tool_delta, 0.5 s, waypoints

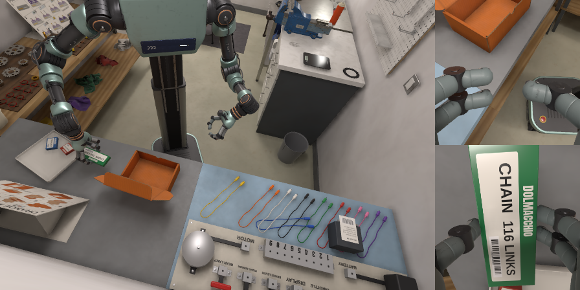R -503 952 543, 9 99 -4, -37 0 -93, 50, tips 0 -33 145, 12 34 146, -12 34 146. L 47 845 642, -71 67 -23, -28 3 96, 26, tips 0 22 129, 12 -21 131, -12 -21 131. Base. Camera 1914, 8 83 56, 99 -10 0

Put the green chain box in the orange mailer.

R659448507501500493485t500516496i500486497m500488498 L499500499t500500500i500499500m500500500 B500500500
